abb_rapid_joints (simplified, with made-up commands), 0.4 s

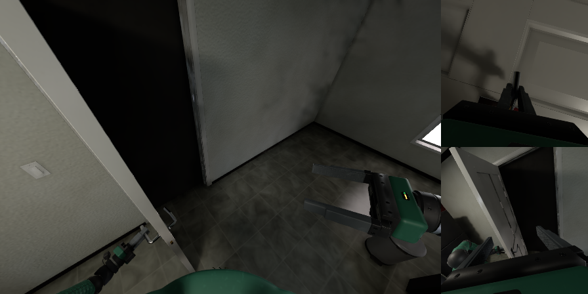R joints 39 -18 -19 120 62 109 76, 295 -224 1612, 51 81 -27, 83 -55 -9, 110. L joints 91 100 22 80 -130 -67 -73, 398 395 1022, 85 -52 -8, 10 0 100, 17. Torso joints 914. Base. Head 0 43. Camera 101 -13 1908, 74 0 -68, 0 -100 -1
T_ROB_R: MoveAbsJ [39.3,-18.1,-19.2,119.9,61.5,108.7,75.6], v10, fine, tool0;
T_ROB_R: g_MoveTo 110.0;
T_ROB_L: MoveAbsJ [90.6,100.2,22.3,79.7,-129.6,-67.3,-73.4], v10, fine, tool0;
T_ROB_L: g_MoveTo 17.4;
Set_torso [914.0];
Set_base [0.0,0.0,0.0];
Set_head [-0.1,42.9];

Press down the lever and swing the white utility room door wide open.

T_ROB_R: MoveAbsJ [39.3,-18.1,-19.2,119.9,61.5,108.7,75.5], v300, fine, tool0;
T_ROB_L: MoveAbsJ [89.7,101.4,23.8,76.4,-128.6,-67.7,-73.5], v200, fine, tool0;
T_ROB_L: g_MoveTo 0.0;
Set_base [-65.8,81.3,-5.0];
